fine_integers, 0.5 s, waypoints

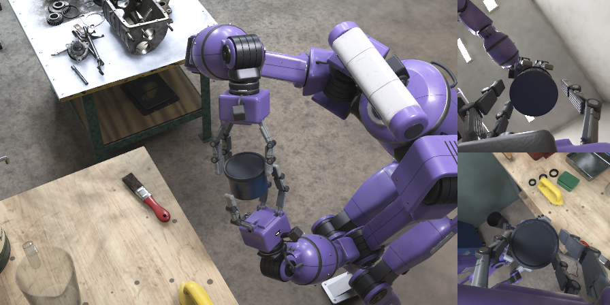R 532 5 229, 21 45 -87, 68 -71 -20, 91. L 532 17 186, 12 -42 90, 93 36 4, 111. Camera 992 798 1335, -30 -58 -76, -88 47 0
53223,543,22898,-25581,-9517,-5172,9072,53225,1651,18598,3087,3680,-11742,11098

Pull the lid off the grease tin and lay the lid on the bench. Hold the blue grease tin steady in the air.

53193,530,23026,-25566,-9505,-5192,8105,53190,1663,18546,3078,3688,-11743,7101
